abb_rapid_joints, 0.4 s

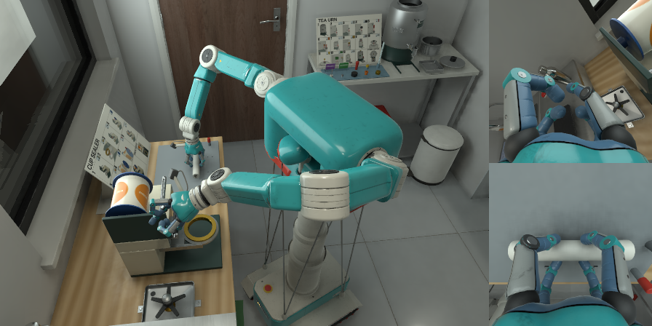R joints 38 89 -85 106 -105 43 12, 290 -507 32, 0 0 -100, -94 -35 0, 44, tips 0 -29 123, 29 0 123, 0 29 123, -29 0 123. L joints 117 42 -110 104 -145 48 15, 605 45 428, 87 -26 -41, -31 -95 -5, 6, tips 0 0 123, 19 0 91, 0 -19 91, -19 0 91. Torso joints 531. Base. Camera 660 670 1190, -34 -63 -70, -87 49 -3
T_ROB_R: MoveAbsJ [37.9,88.7,-84.6,105.9,-104.7,42.5,12.2], vmax, fine, tool0;
T_ROB_R: g_MoveTo 44.4;
T_ROB_R: Set_thumb [0.0,-28.9,123.0];
T_ROB_R: Set_index [28.7,0.0,123.1];
T_ROB_R: Set_middle [0.0,28.9,123.3];
T_ROB_R: Set_ring [-29.3,0.0,123.1];
T_ROB_L: MoveAbsJ [117.5,41.5,-110.4,103.9,-144.6,47.7,15.5], vmax, fine, tool0;
T_ROB_L: g_MoveTo 6.2;
T_ROB_L: Set_thumb [0.0,0.3,123.1];
T_ROB_L: Set_index [19.3,0.0,90.8];
T_ROB_L: Set_middle [0.0,-19.3,91.2];
T_ROB_L: Set_ring [-19.3,0.0,90.8];
Set_torso [530.6];
Set_base [0.0,0.0,0.0];

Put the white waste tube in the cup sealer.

T_ROB_R: MoveAbsJ [39.7,92.7,-83.2,110.1,-102.5,45.2,11.8], vmax, fine, tool0;
T_ROB_R: g_MoveTo 25.2;
T_ROB_R: Set_thumb [0.0,-11.4,116.0];
T_ROB_R: Set_index [4.2,0.0,111.9];
T_ROB_R: Set_middle [0.0,4.9,112.2];
T_ROB_R: Set_ring [-5.2,0.0,112.1];
T_ROB_L: MoveAbsJ [117.5,41.7,-110.4,104.0,-144.7,47.7,15.6], vmax, fine, tool0;
T_ROB_L: g_MoveTo 6.4;
T_ROB_L: Set_thumb [0.0,0.0,122.9];
T_ROB_L: Set_index [19.4,0.0,90.7];
T_ROB_L: Set_middle [0.0,-19.2,91.0];
T_ROB_L: Set_ring [-19.4,0.0,90.7];
